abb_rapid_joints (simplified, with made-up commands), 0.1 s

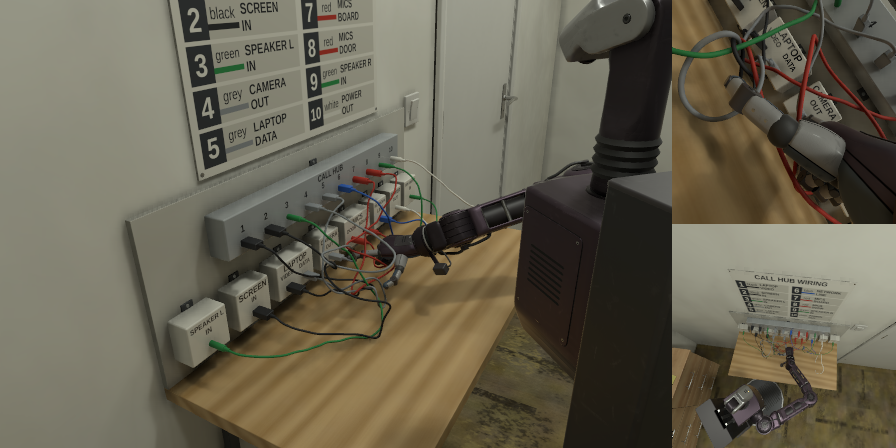R joints 81 17 -104 101 -158 35 -128, 504 150 883, 38 21 -90, 36 87 35, 30, tips 97 34 43, 22 120 82, 5 34 54, -8 32 50, -18 32 46. Torso joints 626. Base. Camera -424 430 1422, 90 -18 -40, -21 -98 -5
MoveAbsJ [80.8,16.8,-103.6,100.7,-158.1,35.1,-127.8], v10, fine, tool0;
g_MoveTo 30.0;
Set_thumb [96.8,34.2,42.9];
Set_index [22.2,119.6,82.0];
Set_middle [4.5,34.0,54.1];
Set_ring [-8.1,31.6,49.7];
Set_little [-17.8,31.9,45.7];
Set_torso [626.3];
Set_base [0.0,0.0,0.0];

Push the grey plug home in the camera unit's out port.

MoveAbsJ [80.0,16.8,-103.6,100.3,-158.9,34.8,-127.8], v40, fine, tool0;
Set_thumb [96.9,34.2,42.9];
Set_index [21.7,119.8,82.1];
Set_middle [4.7,33.9,54.7];
Set_ring [-8.2,31.7,49.5];
Set_little [-17.6,32.1,45.8];
Set_base [-0.1,-0.1,0.0];
